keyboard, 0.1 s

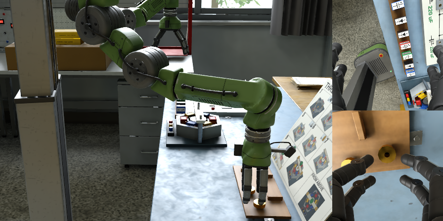R 218 527 884, 0 100 0, -14 0 -99, 38, tips 18 -27 147, 18 27 147, -18 27 147, -18 -28 147. L 17 332 1772, 0 100 0, 95 0 -32, 126, tips 18 74 147, 18 -74 147, -18 -74 147, -18 74 147. Base. Camera 574, 0 33 94, 100 0 0

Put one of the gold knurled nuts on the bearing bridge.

R> d1 f6 x1
